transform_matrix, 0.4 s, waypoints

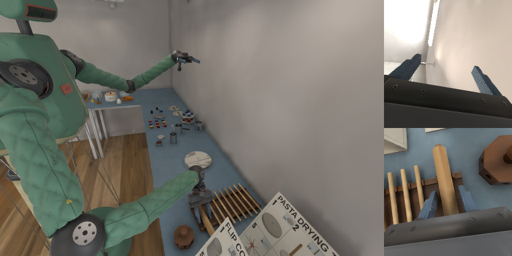R 730 -449 25, 9 -55 -83, -99 -17 0, 46. L 836 326 624, 35 -94 -7, 94 35 -4, 110. Base. Camera 534 -930 789, 22 85 -48, 97 -23 3
right matrix: 0.139 -0.986 0.090 0.730 -0.820 -0.166 -0.548 -0.449 0.555 0.003 -0.832 0.025; gripper: 0.046
left matrix: -0.062 0.936 0.346 0.836 0.053 0.349 -0.936 0.326 -0.997 -0.040 -0.071 0.624; gripper: 0.110
base: 0.000 0.000 0.000

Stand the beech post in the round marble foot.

right matrix: 0.139 -0.986 0.090 0.730 -0.820 -0.166 -0.549 -0.449 0.556 0.003 -0.831 0.024; gripper: 0.006
left matrix: -0.063 0.936 0.346 0.836 0.054 0.349 -0.936 0.326 -0.997 -0.040 -0.072 0.625
